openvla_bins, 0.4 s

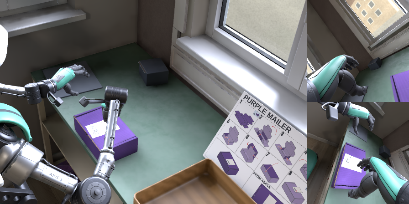R -162 87 1465, -3 84 54, -23 -53 82, 81, tips 15 -1 124, 21 96 125, 4 96 126, -12 95 122, -27 94 107. L -291 -73 1623, 43 22 88, -47 88 1, 70, tips 15 -4 124, 21 -89 125, 4 -89 125, -13 -89 121, -27 -90 109. Base. Camera 1141, 5 -78 -62

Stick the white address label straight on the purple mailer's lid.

157 141 72 129 128 128 214 128 128 128 128 128 128 128 127 128 128 128 128 128 130 127 128 128 128 128 128 128 187 128 128 128 128 128 128 128 128 128 128 128 128 128 128 128 128 128 128
